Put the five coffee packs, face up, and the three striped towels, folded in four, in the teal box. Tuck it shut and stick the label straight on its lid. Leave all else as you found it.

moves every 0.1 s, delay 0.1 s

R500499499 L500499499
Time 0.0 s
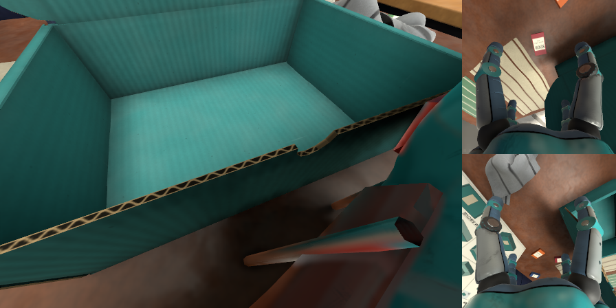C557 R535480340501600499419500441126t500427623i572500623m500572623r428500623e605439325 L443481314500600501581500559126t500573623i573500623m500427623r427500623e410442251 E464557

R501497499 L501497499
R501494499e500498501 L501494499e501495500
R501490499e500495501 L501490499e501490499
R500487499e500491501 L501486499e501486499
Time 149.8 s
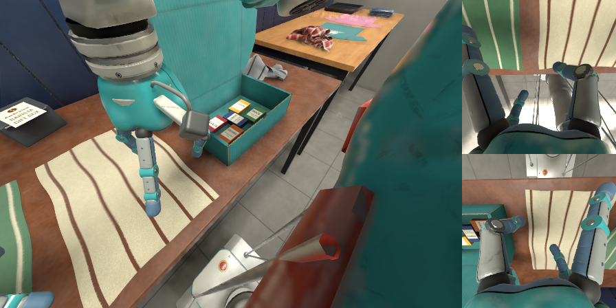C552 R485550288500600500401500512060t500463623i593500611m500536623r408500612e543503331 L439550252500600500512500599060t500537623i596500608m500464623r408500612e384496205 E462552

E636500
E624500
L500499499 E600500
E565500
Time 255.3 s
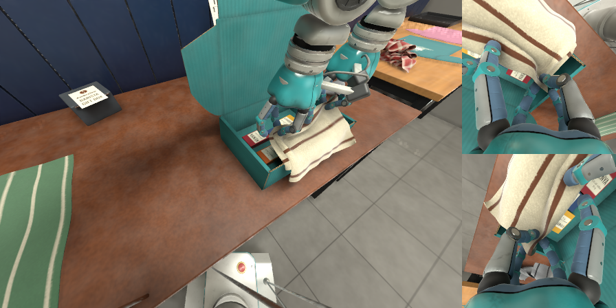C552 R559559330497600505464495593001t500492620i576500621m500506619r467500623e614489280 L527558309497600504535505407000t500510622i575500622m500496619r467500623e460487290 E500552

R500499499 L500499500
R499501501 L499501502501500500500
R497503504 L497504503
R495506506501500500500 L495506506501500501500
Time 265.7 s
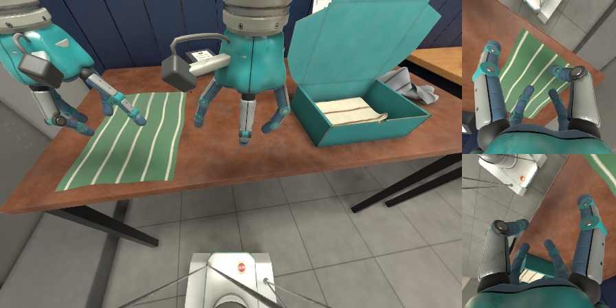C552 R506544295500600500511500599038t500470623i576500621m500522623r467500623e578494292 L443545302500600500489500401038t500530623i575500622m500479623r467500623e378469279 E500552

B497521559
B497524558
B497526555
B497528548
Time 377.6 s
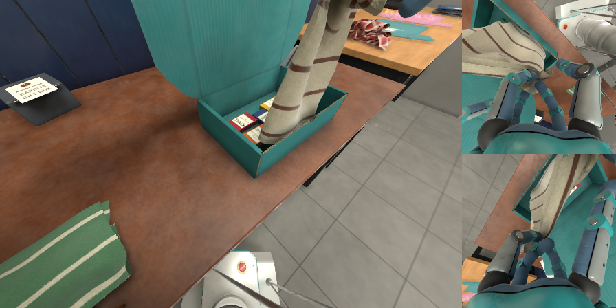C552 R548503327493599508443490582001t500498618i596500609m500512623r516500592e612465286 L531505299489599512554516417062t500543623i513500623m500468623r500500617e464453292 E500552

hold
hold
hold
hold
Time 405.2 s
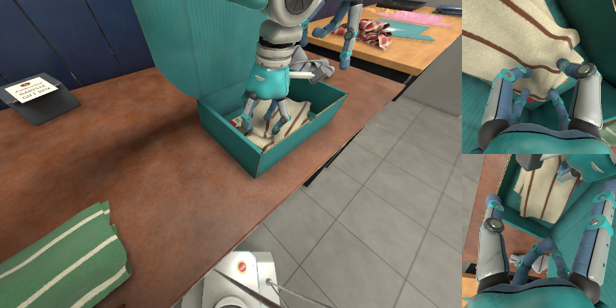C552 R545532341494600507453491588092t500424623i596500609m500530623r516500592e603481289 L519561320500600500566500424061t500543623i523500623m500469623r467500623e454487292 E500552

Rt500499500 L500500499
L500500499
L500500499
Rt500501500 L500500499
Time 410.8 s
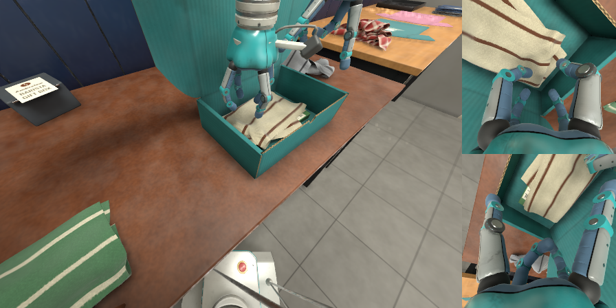C552 R545532341494600507453491588093t500423622i596500609m500530623r516500592e603481289 L510549320500600500543500410061t500543623i523500623m500469623r467500623e443479297 E500552

L500495496
L501491492
L502486489500499500500
Rt500499499 L501482485
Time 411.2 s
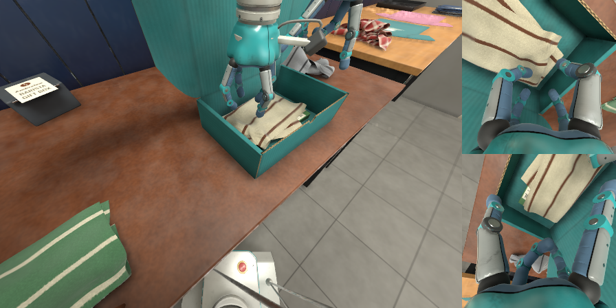C552 R545532341494600507453491588092t500425623i596500609m500530623r516500592e603481289 L510545318500600500543500410061t500543623i523500623m500469623r467500623e442477298 E500552

L498479480500499500500
Rt500499500 L495477477500498500500
L490477477
L485479477500498500500
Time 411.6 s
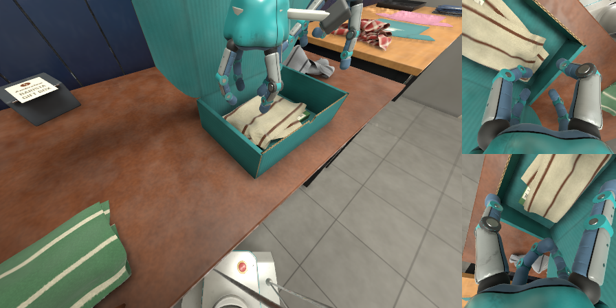C552 R545532341494600507453491588093t500423622i596500609m500530623r516500592e603481289 L508536308500600500545500411061t500543623i523500623m500469623r467500623e437471299 E500552

L480482478
Rt500501500 L478485478499498501500
L479489479
L481492482500499500500
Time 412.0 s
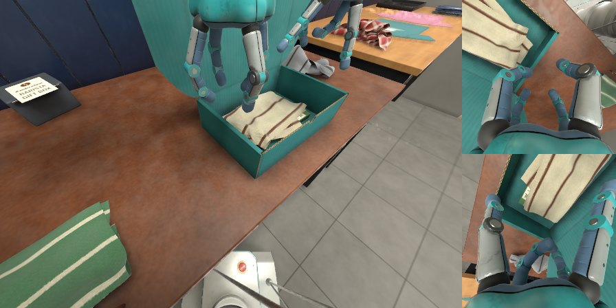C552 R545532341494600507453491588092t500424622i596500609m500530623r516500592e603481289 L499530299500600500548500412061t500543623i523500623m500469623r467500623e427467299 E500552

L484494486500499500500
Rt500499500 L489496490
L494498494
hold
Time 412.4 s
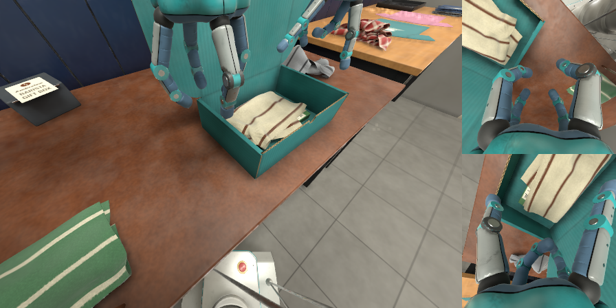C552 R545532341494600507453491588093t500423622i596500609m500530623r516500592e603481289 L494529295500600500548500413061t500543623i523500623m500469623r467500623e422466299 E500552

hold
Rt500501500 Lt500496500i505500500m500495500r503500500
Lt500491501m500491501r505500500
Lt500494502m500491501
Lt500489500m500491501
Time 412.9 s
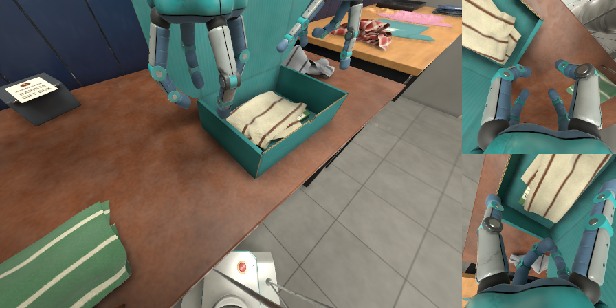C552 R545532341494600507453491588092t500424622i596500609m500530623r516500592e603481289 L494529295500600500548500412061t500538624i527500623m500463623r470500623e422466299 E500552

Rt500499500 Lt500485497m500490501
Lt500484496m500490500
Lt500486496m500490500
Rt500501500 Lt500488496m500490499
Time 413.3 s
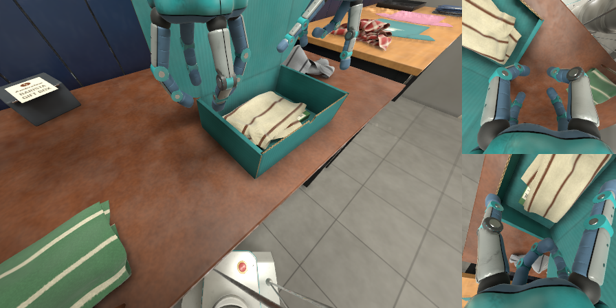C552 R545532341494600507453491588093t500423622i596500609m500530623r516500592e603481289 L494529295500600500548500412056t500521622i528500623m500452624r472500623e422466299 E500552

Lt500489496m500490499
Lt500489496m500490498
Lt500490496m500490498
Rt500499500 Lt500490496m500490498
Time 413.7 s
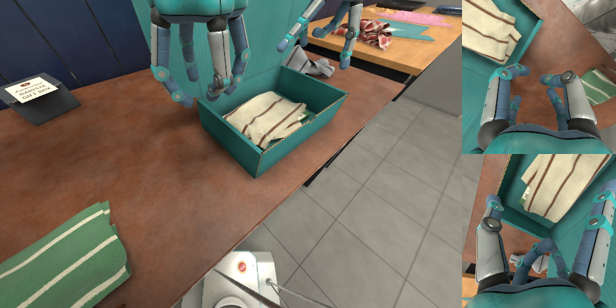C552 R545532341494600507453491588092t500424622i596500609m500530623r516500592e603481289 L494529295500600500548500412053t500507617i528500623m500441623r472500623e422466299 E500552

R501498499 Lt500491495m500490497
R505497497499500499500 L502499499t500491495m500490497
R510495494498501499500 L504499500500499500500t500491495m500491497
R515492490498502498500t500501500 L506499502499499499500t500491494m500491496
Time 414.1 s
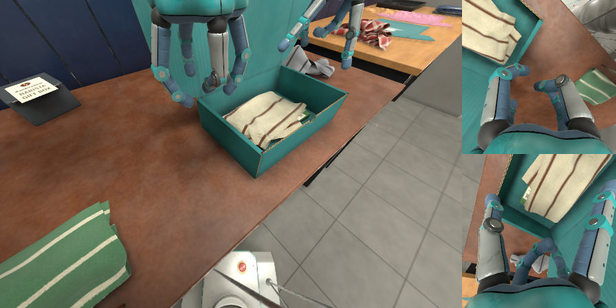C552 R546532340495600506453492588093t500423622i596500609m500530623r516500592e604480289 L494529295500600500549500413053t500496611i528500623m500429620r472500623e423466299 E500552

R519490487497502497500 L508500503499499499500t500491494m500491496
R520489483496503497500 L511501504499498499500t500490488m500491495
R521488479496504497500 L514501505499498499500t500494493m500493496
R520487475498506498500t500499500 L516501507498498499500m500495497
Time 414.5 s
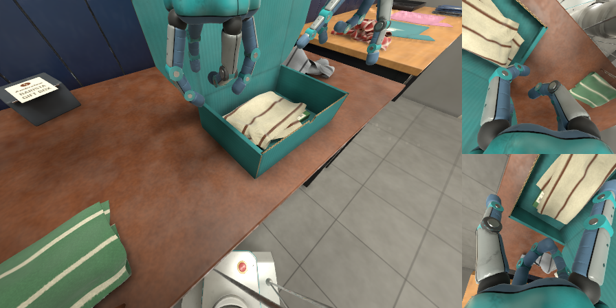C552 R555528334499600501457498590092t500424622i596500609m500530623r516500592e611478285 L499529297501600498551498414051t500483601i528500623m500419615r472500623e426468299 E500552

R515487472499507500500 L516502508498497498500t500500498m500497499
R508488469499508500500 L516502508499497498500t500500498m500497499
R503489467499509500500 L517502509499497499500t500500498m500497499
R499490467500509500500t500501500 L516502509498497499500t500499498m500497499
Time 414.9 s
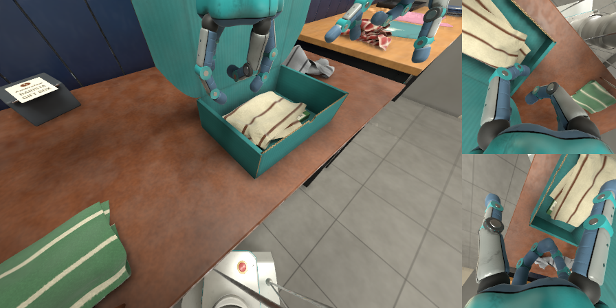C552 R560523322500600500467500594093t500423622i596500609m500530623r516500592e620476279 L506531301504600495554494416054t500482598i528500623m500415614r472500623e433470299 E500552

R496491467500509500500 L515503508499498499500t500499497m500497499
R493492467499509500500 L514504508499498499500t500499497m500497498
R492493467499509500500 L514505507m500497498
R492493467500509500500t500499500 L512508506500499499500m500497498
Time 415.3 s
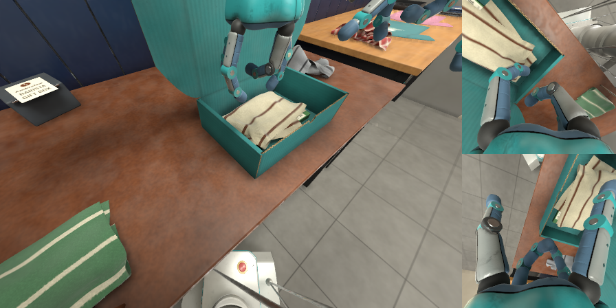C552 R558519308500600500481500598092t500424622i596500609m500530623r516500592e623475277 L513533305505600493557491418057t500481594i528500623m500411612r472500623e439472299 E500552

R491494467500510500500 L511511505
R488495468499510500500 L509515504
R487495469499509500500t500501500 L508519504m500497499
R488496473500507500500 L507519503t500500498m500497498
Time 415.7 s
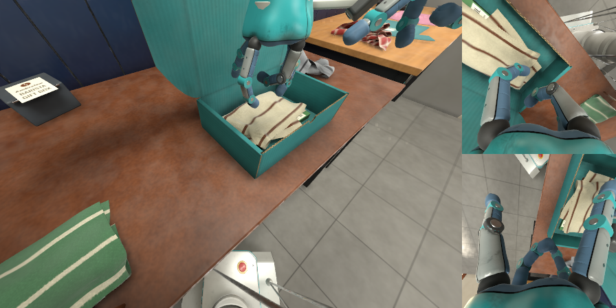C552 R553517294500600500495500600093t500423622i596500609m500530623r516500592e622475278 L517539307505600493557491418058t500481594i528500623m500409611r472500623e444476297 E500552

R489497478500506500500 L505516501m500497498
R491497483500505500500e494495506 L503513500m500496497
R494498488500504500500t500499500e497492504 L502510500t500500499m500497498
R497499493e498495502 L501504500m500497498
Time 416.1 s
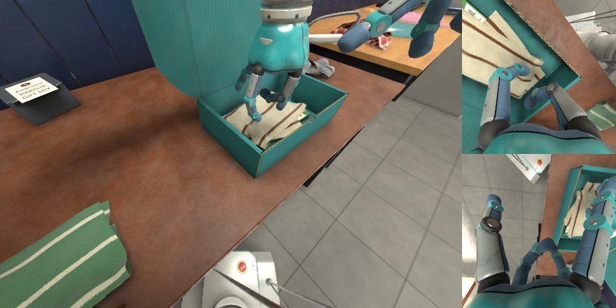C552 R549516285501600501504499600092t500424622i596500609m500530623r516500592e619474280 L519547308505600493557491418063t500481592i528500623m500405608r472500623e447480296 E500552

hold
Lm500499499
Rt500501500
L500499499t500500501
L500501499500499500500
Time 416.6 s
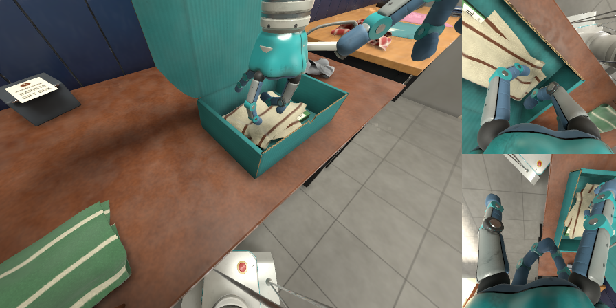C552 R548516284500600500505500600092t500424622i596500609m500530623r516500592e619473280 L519547308506600493557491418065t500481592i528500623m500403607r472500623e447480296 E500552

Rt500499500 L500503499t500500501
L501504499500498500500t500500501
L501504499
Rt500501500 L500504499501498501500t500500498
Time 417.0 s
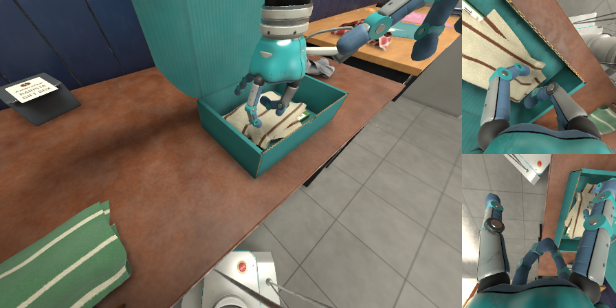C552 R548516284500600500505500600093t500423622i596500609m500530623r516500592e619473280 L520549308506600493559491420065t500481593i528500623m500403607r472500623e447481296 E500552

L500505499501498501500t500500498
L501505499500498500500
L501504499
Rt500499500 L500504499500499500500
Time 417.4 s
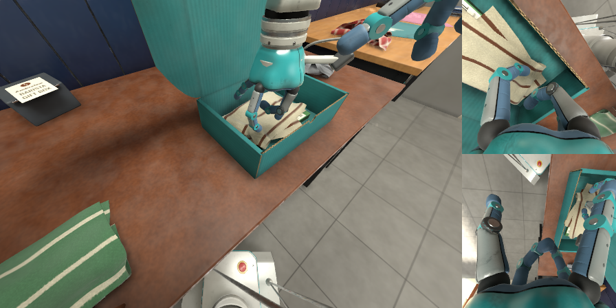C552 R548516284500600500505500600092t500424622i596500609m500530623r516500592e619473280 L520552308505600494561492421064t500481591i528500623m500403607r472500623e448482295 E500552

L500504499501498501500
L500504499
Rt500501500 L500504499500499500500t500500501
L500504499500499500500
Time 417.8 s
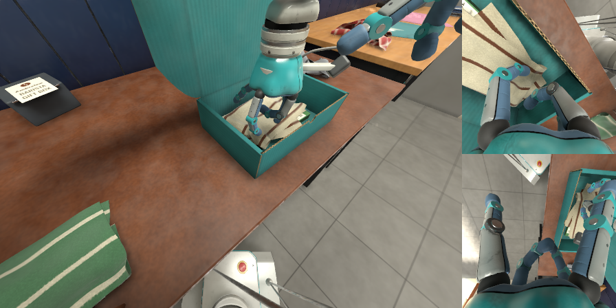C552 R548516284500600500505500600093t500424622i596500609m500530623r516500592e619473280 L520554308505600494563493423064t500481591i528500623m500403607r472500623e449484295 E500552

L501504499500499500500t500500501
L501505499500499500500t500500501
Rt500499500 L500505498500499500500t500500502
L500504498t500500501
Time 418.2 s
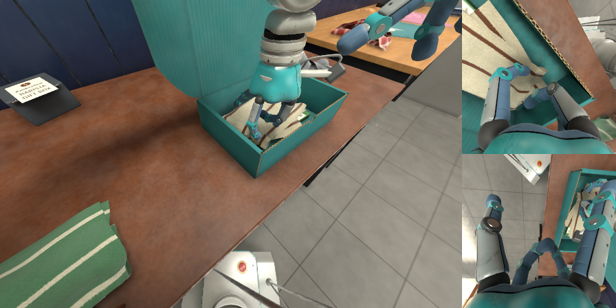C552 R548516284500600500505500600093t500424622i596500609m500530623r516500592e619473280 L520557308505600494564493424065t500481593i528500623m500403607r472500623e449485294 E500552

L500504499501499500500t500500498
Rt500501500 L500504499t500500498
L500504499
L501504500t500500499
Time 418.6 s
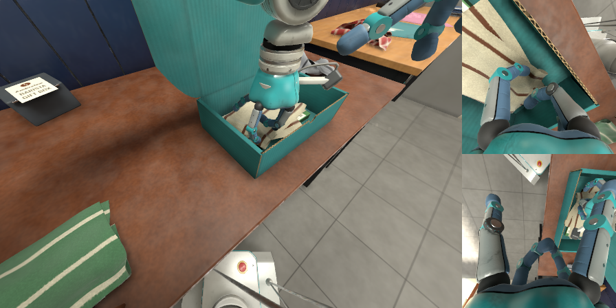C552 R548516284500600500505500600092t500424622i596500609m500530623r516500592e619473280 L520559308505600495565493424064t500481592i528500623m500403607r472500623e450486294 E500552

L501504499
Rt500499500 L500504499
L500505499t500500501
L500505499
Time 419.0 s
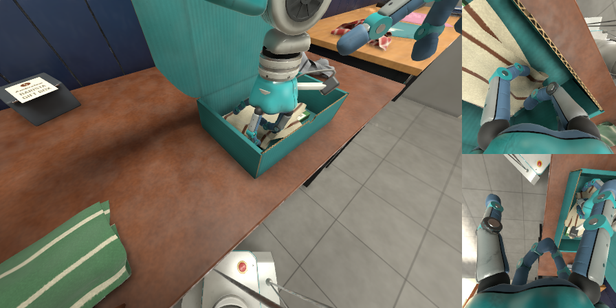C552 R548516284500600500505500600093t500423622i596500609m500530623r516500592e619473280 L520562308505600495565493424064t500481591i528500623m500403607r472500623e450488293 E500552

L500504499
Rt500501500 L500504499t500500501
L500504499t500500501
L500504499t500500502
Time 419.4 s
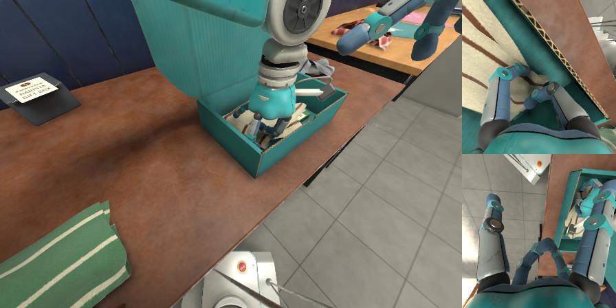C552 R548516284500600500505500600092t500424622i596500609m500530623r516500592e619473280 L521564308505600495565493424064t500481593i528500623m500403607r472500623e451489293 E500552

L501504499t500500501
Rt500499500 L501505499500499500500t500500498
L500505500t500501499
L500504500t500501499
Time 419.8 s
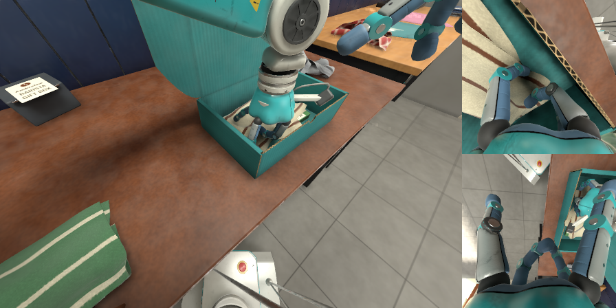C552 R548516284500600500505500600093t500423622i596500609m500530623r516500592e619473280 L521567308505600495566493425064t500481592i528500623m500403607r472500623e452491292 E500552

Rt500501500 L500504499t500500499
L500503499t500500499
L500498500
Rt500499500 L499498500
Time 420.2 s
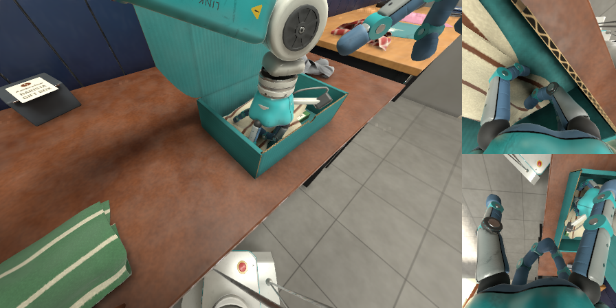C552 R548516284500600500505500600092t500424622i596500609m500530623r516500592e619473280 L521568308504600496566494425066t500481591i528500623m500402606r472500623e452491292 E500552

Lt500500501
L500499498
Rt500501500
Lt500500501
Lt500500502i496500501r505500500
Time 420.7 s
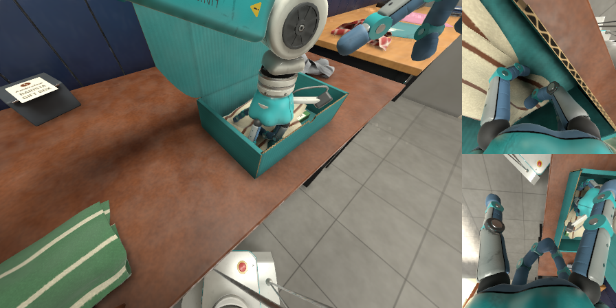C552 R548516284500600500505500600092t500424623i596500609m500530623r516500592e619473280 L521568308504600495566494425065t500481592i528500623m500402607r472500623e452491292 E500552

Lt500500501r504500501
Rt500499500 Lt500500498i494500499r506500500
Lt500500498i493500498r507500499
Lt500500498i493500498r508500498
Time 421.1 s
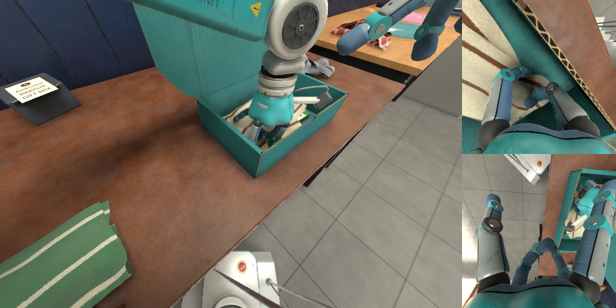C552 R548516284500600500505500600093t500423622i596500609m500530623r516500592e619473280 L521567308504600495566494425065t500481592i522500623m500402607r478500623e452491292 E500552

Rt500501500 Li494500499r507500498
Li494500499r507500498
Li494500498r507500498
Li493500498r507500498
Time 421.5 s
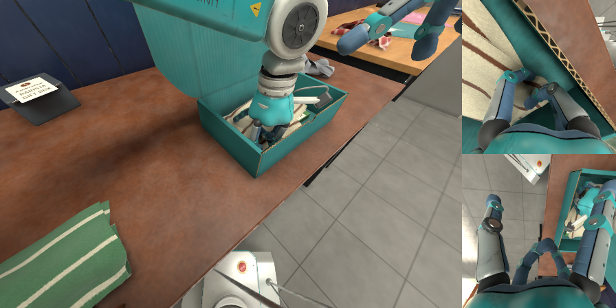C552 R548516284500600500505500600092t500424622i596500609m500530623r516500592e619473280 L521567308504600495566494425065t500481591i515500622m500402607r486500621e452491292 E500552

Rt500499500 Lt500500501i494500498r507500498
Li494500498r507500498
Li494500498r507500497
Rt500501500 Lt500500502i494500498r507500497
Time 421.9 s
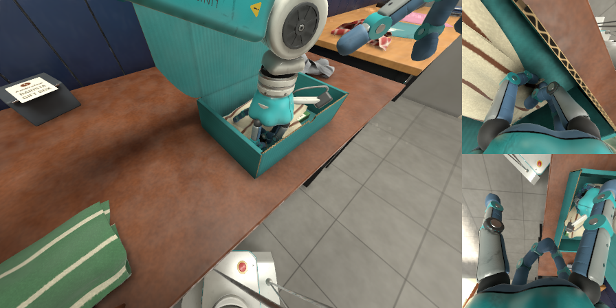C552 R548516284500600500505500600093t500423622i596500609m500530623r516500592e619473280 L521567308504600495566494425065t500481592i509500620m500402607r493500619e452491292 E500552

Li494500498r507500497
Lt500500502i494500497r507500497
Lt500500502i493500497r507500496
Rt500499500 Lt500500502r508500495
Lt500500502
Lt500500502i493500496
Rt500501500
hold
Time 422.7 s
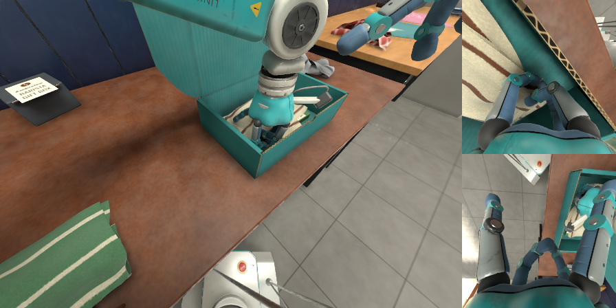C552 R548516284500600500505500600093t500423622i596500609m500530623r516500592e619473280 L521567308504600495566494425065t500481596i508500620m500402607r494500620e452491292 E500552

Lt500500499
Rt500499500
L499496500t500500499
L499492500
Rt500501500 L499487500499501500500t500500501i493500496
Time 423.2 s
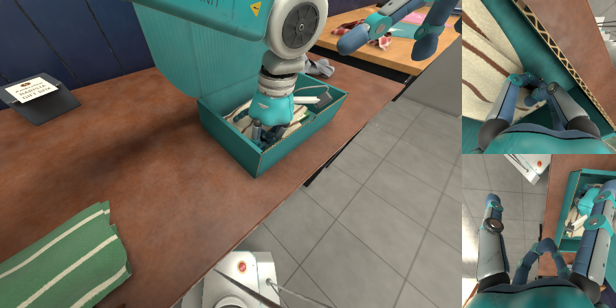C552 R548516284500600500505500600093t500423622i596500609m500530623r516500592e619473280 L521567308504600495566493425064t500481595i508500620m500403607r494500620e451490292 E500552

L499482501
L499480502
L499487500
Rt500499500
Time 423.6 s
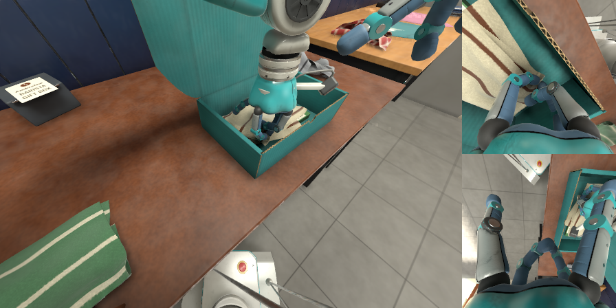C552 R548516284500600500505500600092t500424622i596500609m500530623r516500592e619473280 L520560308504600494565493424064t500481597i508500620m500403607r494500620e450486294 E500552

Lt500500499
hold
Rt500501500 Lt500500499
hold
Lt500500501
hold
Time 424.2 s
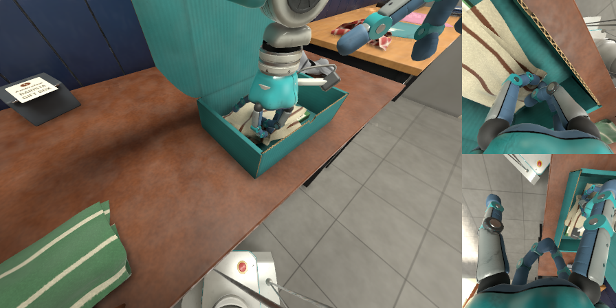C552 R548516284500600500505500600092t500424622i596500609m500530623r516500592e619473280 L520560308504600494565493424064t500480595i508500620m500403607r494500619e450486294 E500552

Rt500499500
hold
hold
Rt500501500 Lt500500499
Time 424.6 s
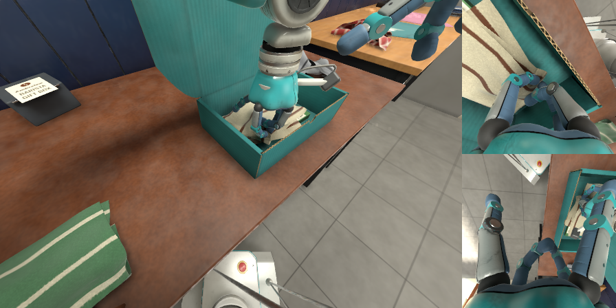C552 R548516284500600500505500600092t500424622i596500609m500530623r516500592e619473280 L520560308504600494565493424064t500480596i508500620m500403607r494500619e450486294 E500552

hold
hold
hold
Rt500499500 Lt500500501
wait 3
Rt500501500 Lt500500499
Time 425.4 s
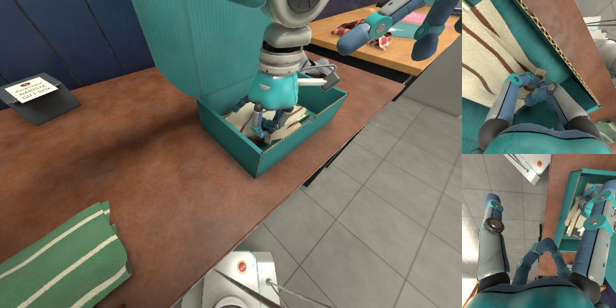C552 R548516284500600500505500600092t500424622i596500609m500530623r516500592e619473280 L520560308504600494565493424064t500480596i508500620m500403607r494500619e450486294 E500552

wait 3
Rt500499500 Lt500500501
hold
hold
Rt500501500
Lt500500499
hold
Rt500499500
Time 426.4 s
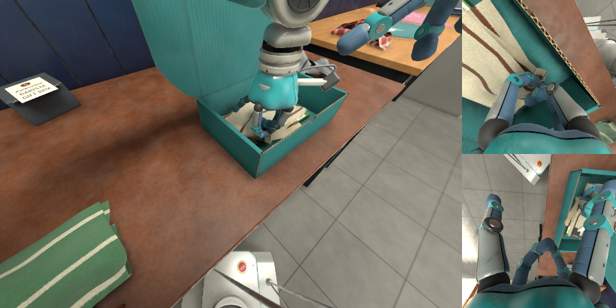C552 R548516284500600500505500600092t500424622i596500609m500530623r516500592e619473280 L520560308504600494565493424064t500480596i508500620m500403607r494500619e450486294 E500552

hold
Lt500500501
Rt500501500
hold
hold
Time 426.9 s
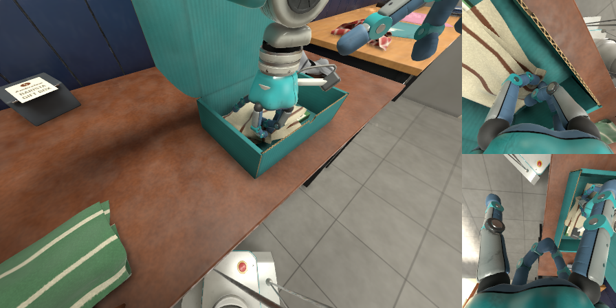C552 R548516284500600500505500600092t500424622i596500609m500530623r516500592e619473280 L520560308504600494565493424064t500481597i508500620m500403607r494500619e450486294 E500552

Lt500500499
Rt500499500
hold
hold
Rt500501500 Lt500500501
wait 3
